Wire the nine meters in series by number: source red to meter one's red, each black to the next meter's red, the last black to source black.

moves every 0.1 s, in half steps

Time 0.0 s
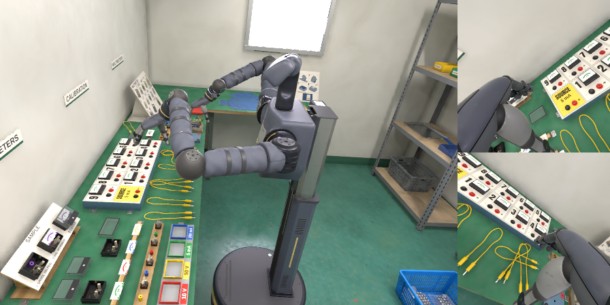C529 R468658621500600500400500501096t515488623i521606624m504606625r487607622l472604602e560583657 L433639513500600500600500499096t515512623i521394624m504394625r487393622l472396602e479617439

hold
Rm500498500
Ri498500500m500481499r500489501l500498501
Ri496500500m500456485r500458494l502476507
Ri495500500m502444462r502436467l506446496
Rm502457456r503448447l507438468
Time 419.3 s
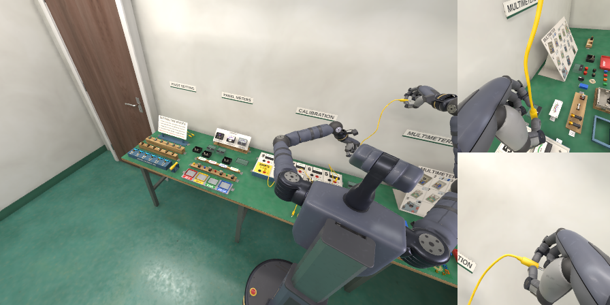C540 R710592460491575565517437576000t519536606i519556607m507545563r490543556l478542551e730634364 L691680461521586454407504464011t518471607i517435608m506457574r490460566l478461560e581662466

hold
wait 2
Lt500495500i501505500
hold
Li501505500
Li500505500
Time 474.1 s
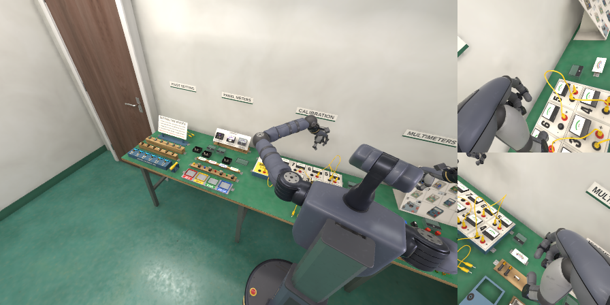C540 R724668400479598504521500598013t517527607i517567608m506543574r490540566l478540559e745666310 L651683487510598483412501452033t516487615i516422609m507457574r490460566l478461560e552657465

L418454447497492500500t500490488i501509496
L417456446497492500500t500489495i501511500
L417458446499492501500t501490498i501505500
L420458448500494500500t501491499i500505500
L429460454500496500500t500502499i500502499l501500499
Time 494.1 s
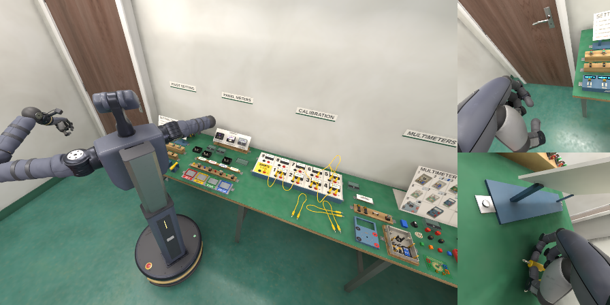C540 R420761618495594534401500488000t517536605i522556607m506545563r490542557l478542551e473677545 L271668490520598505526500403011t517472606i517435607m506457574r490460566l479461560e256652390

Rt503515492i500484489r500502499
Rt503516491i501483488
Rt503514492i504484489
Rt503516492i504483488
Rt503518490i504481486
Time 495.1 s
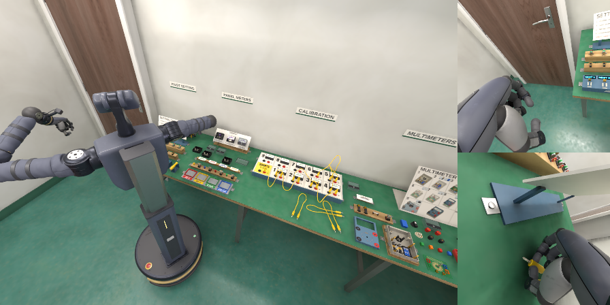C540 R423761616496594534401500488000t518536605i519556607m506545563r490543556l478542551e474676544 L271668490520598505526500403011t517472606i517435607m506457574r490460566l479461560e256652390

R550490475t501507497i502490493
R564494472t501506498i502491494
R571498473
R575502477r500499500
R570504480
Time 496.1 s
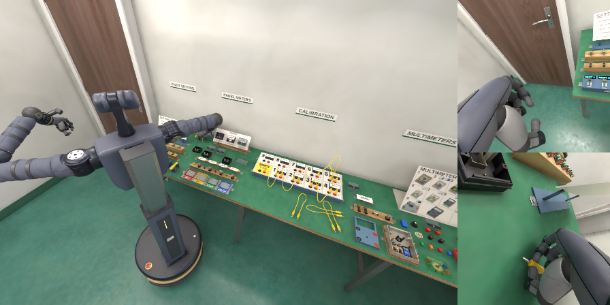C540 R449761607495594534401500488001t518535605i519556607m506546562r490543555l478542550e485667536 L271668490520598505526500403011t517472606i517435607m506457574r490460566l479461560e256652390

R501502499t501508497i501490493m500499501l500500501
Rt501507498i501491494
Rt501508497
Rt502510496i503489492
Rt502513494i503487490l501500500
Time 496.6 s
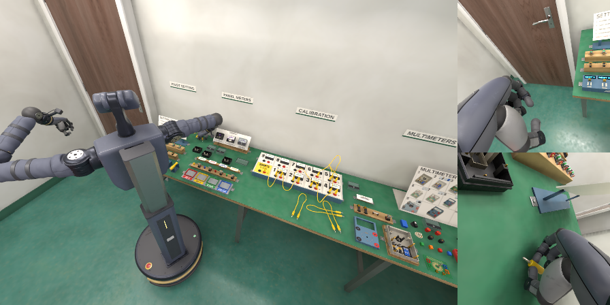C540 R449762607496594534401500488000t518535606i519556607m506545563r490543555l478542551e485667536 L271668490520598505526500403011t517472606i517435607m506457574r490460566l479461560e256652390

Rt502515493i504485489
Rt502517491i504483487
Rt502518490i504481485
Rt502518490
hold
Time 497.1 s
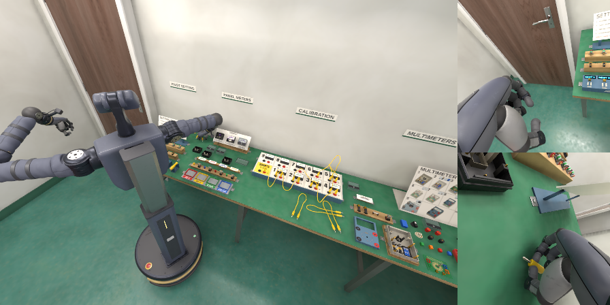C540 R449762607496594534401500488000t518536605i519556607m506545563r490543555l478542551e485667536 L271668490520598505526500403011t517472606i517435607m506457574r490460566l479461560e256652390

Ri504481485
hold
hold
hold
hold
Rt502514493i504484488
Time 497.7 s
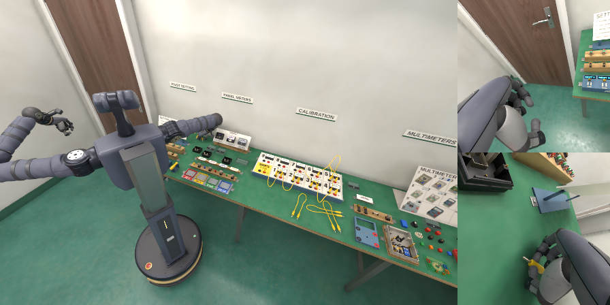C540 R449762607496594534401500488000t518536605i519556607m506545563r490543555l478542551e485667536 L271668490520598505526500403011t517472606i517435607m506457574r490460566l479461560e256652390

Rt501506497i502492495
Rt500499500i501500500
Rt500498500i500502500
Rt500497500i499503500
Rt500496500i499504500
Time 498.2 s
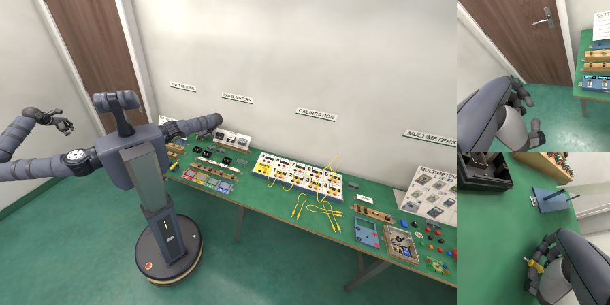C540 R449762607496594534401500488003t518534605i519558607m506545563r490543555l478542551e485667536 L271668490520598505526500403011t517472606i517435607m506457574r490460566l479461560e256652390

Rt499492501i498509500m500499504r500499502l500499501
Ri498510500m500498507r500498506l501498505
Rt499497501i498509500m500499509r500498505l500498504
Ri499503500r500500505l501498504
Ri500499500m500501505r500499504l500499504
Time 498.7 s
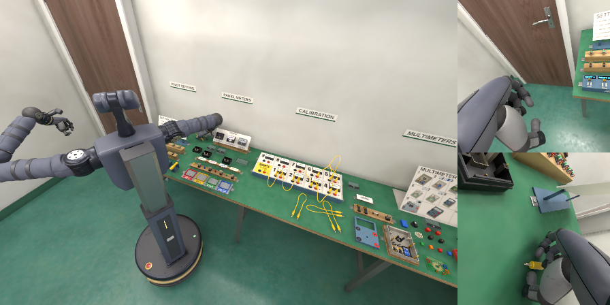C540 R449762607496594534401500488014t517527606i517569607m506543572r490541561l478539556e485667536 L271668490520598505526500403011t517472606i517435607m506457574r490460566l479461560e256652390

Rr500499505
Rr500499503
Rr500500502l501500502e503508497
Rt500499500
Re505510491
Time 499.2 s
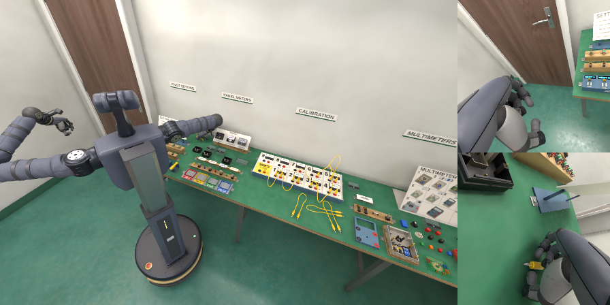C540 R449762607496594534401500488014t517527606i517568607m506544574r490540566l479539560e485668536 L271668490520598505526500403011t517472606i517435607m506457574r490460566l479461560e256652390

Ri500499501
Re507514487
hold
Re505518488
Re504518490
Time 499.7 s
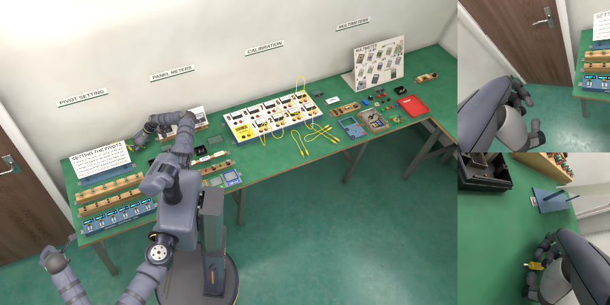C553 R375964602472594520442500419014t517527606i517567608m506544574r490540566l479539560e454874580 L340871391510598518588500453011t517472606i517435607m506457574r490460566l479461560e404854313

Re514522494
Re514526494
Re516528492
Re516530490
Re514534488
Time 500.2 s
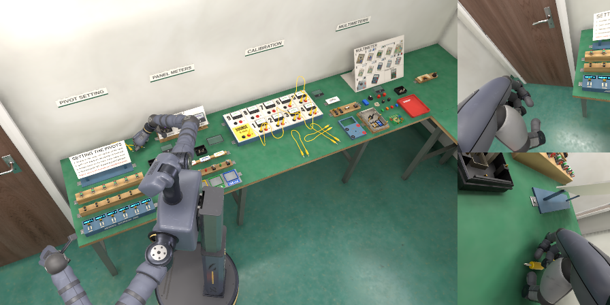C553 R375964602472594520442500419014t517527606i517567608m506544574r490540566l479539560e458881578 L340871391510598518588500453011t517472606i517435607m506457574r490460566l479461560e404854313

Ri500501500e514538486
Re512542484
Re510544482
Re508546480
Re506548478
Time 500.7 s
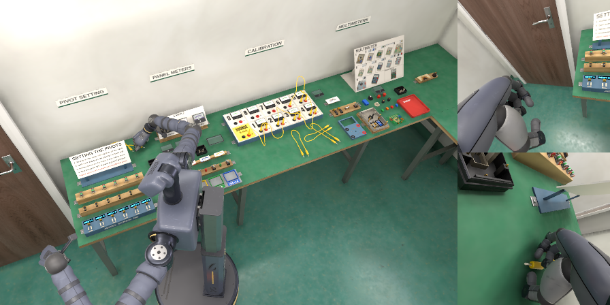C553 R375964602472594520442500419014t517527606i517567608m506544574r490540566l479539560e461892574 L340871391510598518588500453011t517472606i517435607m506457574r490460566l479461560e404854313

R500498498e504542480
R502492498e506524486
R504482498500502500500e512506494
R506472496500506500500
R506470494498512500500
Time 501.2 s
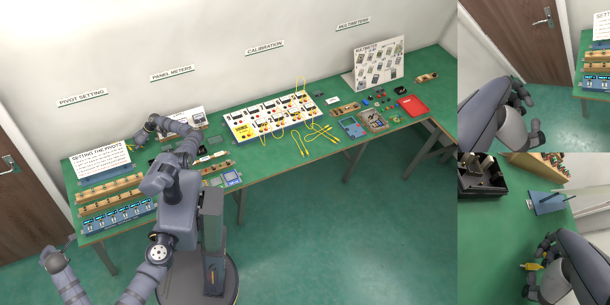C553 R376960601472594520439499420014t517527606i517568608m506544574r490540566l479539560e464897571 L340871392510598518588500453011t517472606i517435607m506457574r490460566l479461560e404854313

R504470496496522502500
R500474500494530502500
R498480500494534502500
R496482502494536502500i500499500
R498482502494538502500
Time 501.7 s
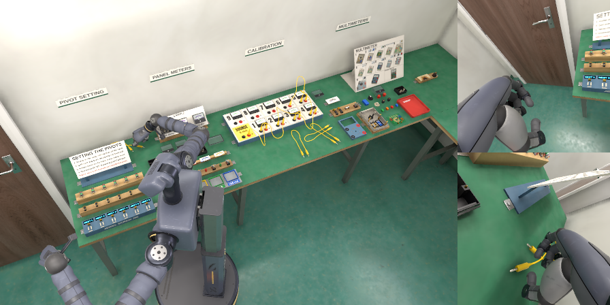C553 R376954601477595523421495439014t517527606i517567608m506544574r490540566l479539560e472894571 L340871391510598518588500453011t517472606i517435607m506457574r490460566l479461560e404854313

R498480502492538502500e526484500
R498480500492536502500
R498480500494536502500
R498480500494538502500
R498480500494538502500
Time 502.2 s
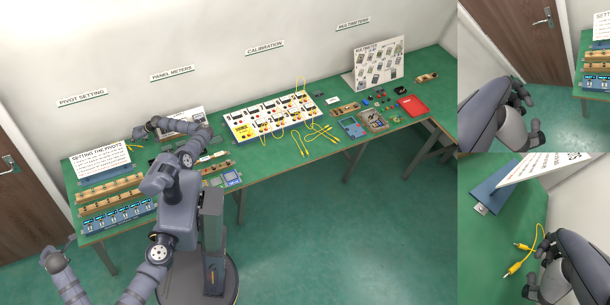C553 R376949602484596523404491473014t517527606i517567608m506544574r490540566l479539560e478890571 L340871391510598518588500453011t517472606i517435607m506457574r490460566l479461560e404854313

R498478500494536502500
R498478500492538502500
R500478502492538502500
R500480502492538502500
R500480500494538502500
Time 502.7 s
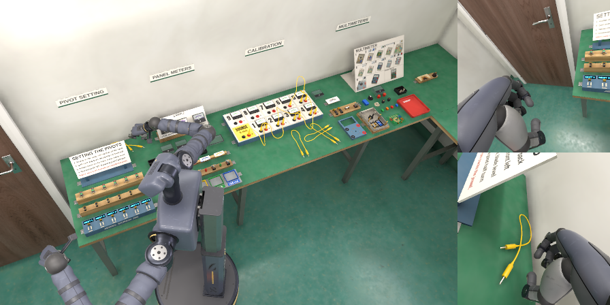C553 R376943602490597522401488507014t517527606i517567608m506544574r490540566l479539560e480890570 L340871391510598518588500453011t517472606i517435607m506457574r490460566l479461560e404854313

R498478500494538502500
R498478500494538502500
R498480500492538502500
R500480500492538502500
R500478500494538502500
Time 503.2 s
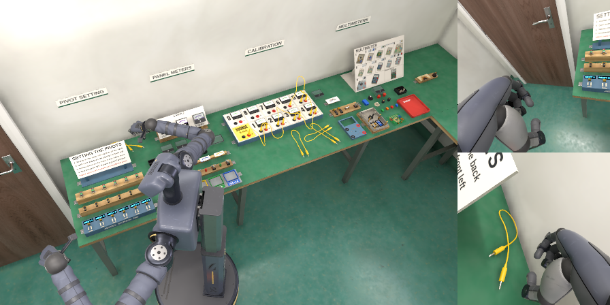C553 R376937602495598518410488541014t517527606i517567608m506544574r490540566l479539560e479896568 L340871391510598518588500453011t517472606i517435607m506457574r490460566l479461560e404854313

R500478500494536502500
R498480500492536502500
R498484502492538502500
R500488502494538502500e478500506
R500496502494536500500
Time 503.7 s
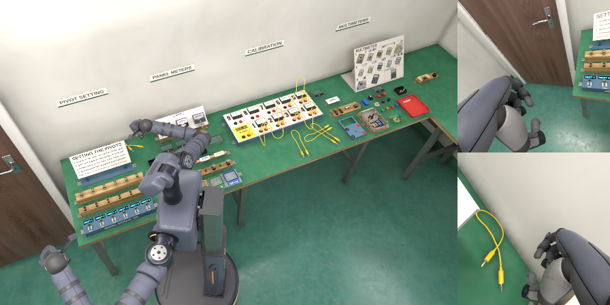C553 R376933602498599513429489570014t517527606i517567608m506544574r490540566l479539560e474898568 L340871391510598518588500453011t517472606i517435607m506457574r490460566l479461560e404854313

R500506502494536500500
R500514504492538502500
R500516504492538502500e476500508
R500518504494536502500e476496508
R500516504494536502500
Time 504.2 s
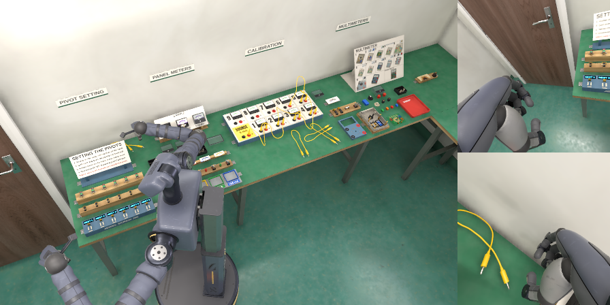C553 R376936603500600507454493589014t517527606i517567608m506544574r490540566l479539560e467899569 L340871391510598518588500453011t517472606i517435607m506457574r490460566l479461560e404854313

R500516504494536502500
R500516504494536502500
R500516504494536500500
R500514502494532500500
R500510502496522502500
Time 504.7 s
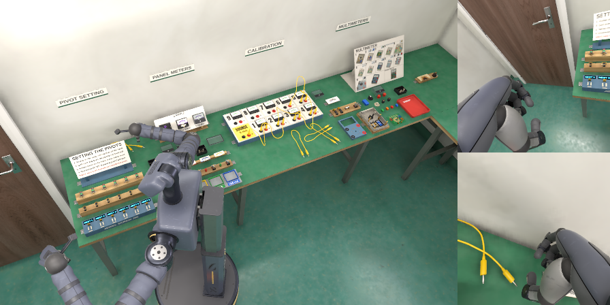C553 R376941603500600502485498599014t517527606i517567608m506544574r490540566l479539560e459903568 L340871391510598518588500453011t517472606i517435607m506457574r490460566l479461560e404854313

R502506502498512502500
R502502500498506500500
hold
hold
R502514500500504502500
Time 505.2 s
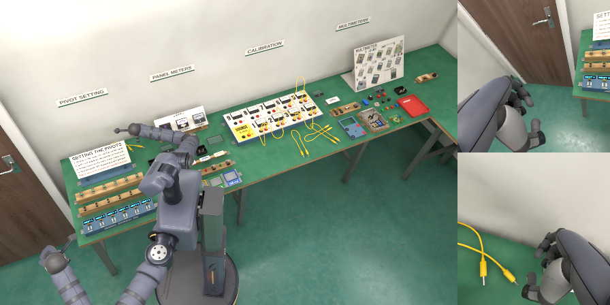C553 R376942604500600500492500600014t517527606i517567608m506544574r490540566l479539560e458904567 L340871391510598518588500453011t517472606i517435607m506457574r490460566l479461560e404854313

R504528500500508506500
R506548498500512508500e510522484
R508558498500514510500e510526480
R508564492500512508500e510530476
R504558490500510506500e506526478
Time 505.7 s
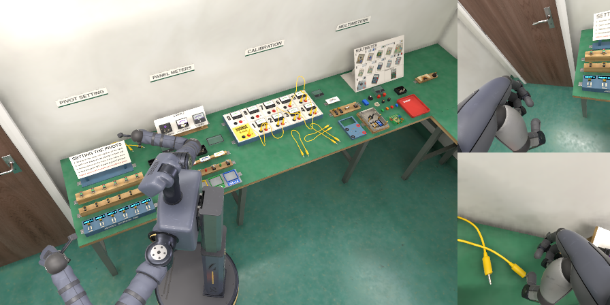C553 R377954603493600500502500600014t517527606i517567608m506544574r490540566l479539560e460911563 L340871391510598518588500453011t517472606i517435607m506457574r490460566l479461560e404854313

R502546490
R500534494
R500528498
R498522498
R498516500
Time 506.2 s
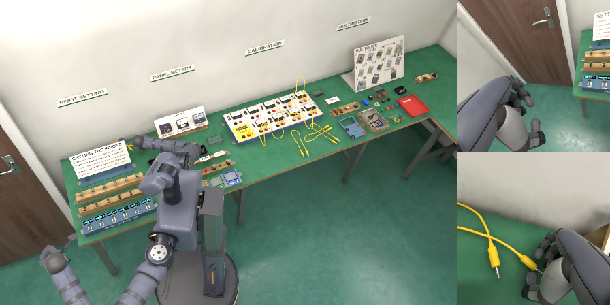C553 R377964601492600500504500600014t517527606i517567608m506544574r490540566l479539560e460914560 L340871391510598518588500453011t517472606i517435607m506457574r490460566l479461560e404854313

R500510500
R500506500
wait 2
Rt500504500i500496500
Rt501505500i501495500
hold
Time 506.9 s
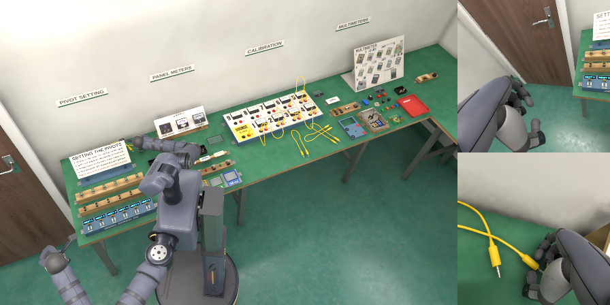C553 R377965601492600500504500600010t517529606i518564608m506544574r490540566l479539560e460915559 L340871391510598518588500453011t517472606i517435607m506457574r490460566l479461560e404854313

Ri500495500
Rt500502500i500495500
hold
Rt500503500i501495500
Rt500503500i501495500
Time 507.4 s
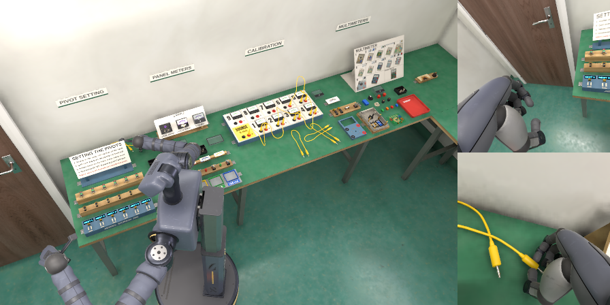C553 R377965601492600500504500600003t517533606i518558608m506544574r490540566l479539560e460915559 L340871391510598518588500453011t517472606i517435607m506457574r490460566l479461560e404854313

Rt500501500i500500501
Rt501507496i501494496m500500499r500500499l500500499
Rt502515491i503486490m500500497r500500497l500500497
Rt503521487i504481486
Rt503519488m500500497r500500497l501500497
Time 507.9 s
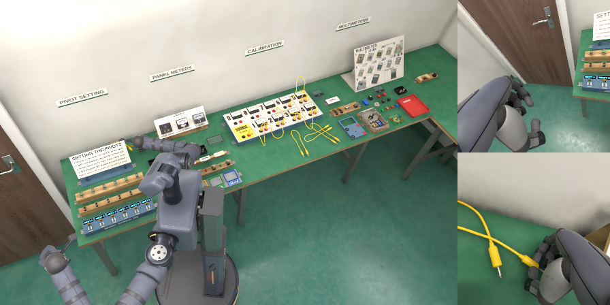C553 R377965601492600500504500600000t518535605i519556606m506544572r490540563l479539557e460915559 L340871391510598518588500453011t517472606i517435607m506457574r490460566l479461560e404854313

Rt503520488i504481487m500500497r500500497l501501497
Rm500500497
Rm500500497r500500497l500500498
Rm500500497r500500497l500500498
hold
